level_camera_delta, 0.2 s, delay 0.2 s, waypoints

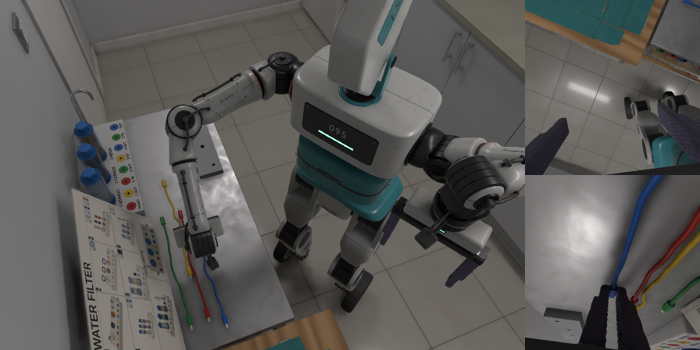R -208 1093 616, -24 71 66, -94 0 -34, 11. L 301 733 329, 0 100 0, -78 0 63, 128. Base. Camera 1962, 0 81 58, 100 0 0

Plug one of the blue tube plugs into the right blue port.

R477472534480497501489 L499500500 B500500500
